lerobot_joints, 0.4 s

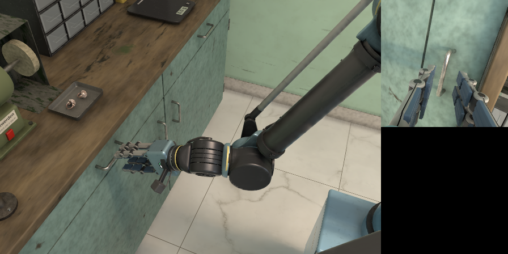R joints -106 26 151 -32 30 125, 107 740 88, 1 90 -43, 0 43 90, 37. Camera -425 324 868, 64 28 -71, 40 -92 0
{"j1.pos": -106.4, "j2.pos": 26.3, "j3.pos": 151.1, "j4.pos": -31.9, "j5.pos": 30.3, "j6.pos": 124.9, "grip.pos": 31}

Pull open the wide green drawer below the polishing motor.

{"j1.pos": -105.2, "j2.pos": 31.4, "j3.pos": 150.8, "j4.pos": -30.1, "j5.pos": 29.7, "j6.pos": 122.8, "grip.pos": 31}
